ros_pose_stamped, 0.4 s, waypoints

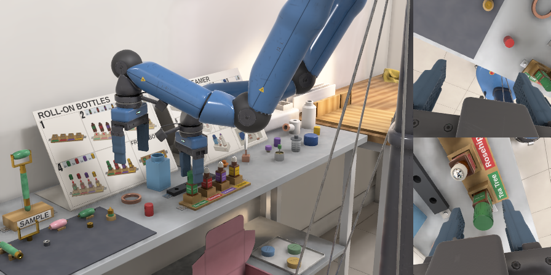R 453 122 87, 0 0 -100, -87 50 0, 54. L 522 309 207, 0 0 -100, 0 -100 0, 94. Base. Camera -252 1427 681, 43 -85 -31, -90 -45 -1
right_pose: {position: {x: 0.4531, y: 0.1217, z: 0.0872}, orientation: {x: 0.500, y: -0.866, z: -0.002, w: 0.000}}
right_gripper: {position: 0.0539}
left_pose: {position: {x: 0.5223, y: 0.3091, z: 0.2068}, orientation: {x: 1.000, y: 0.000, z: 0.000, w: 0.000}}
left_gripper: {position: 0.0940}
base: {forward: 0.0000, left: 0.0000, turn_left: 0.000}

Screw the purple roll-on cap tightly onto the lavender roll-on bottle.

right_pose: {position: {x: 0.4526, y: 0.1185, z: 0.1157}, orientation: {x: 0.504, y: -0.864, z: -0.002, w: 0.000}}
base: {forward: 0.0000, left: -0.0001, turn_left: 0.000}
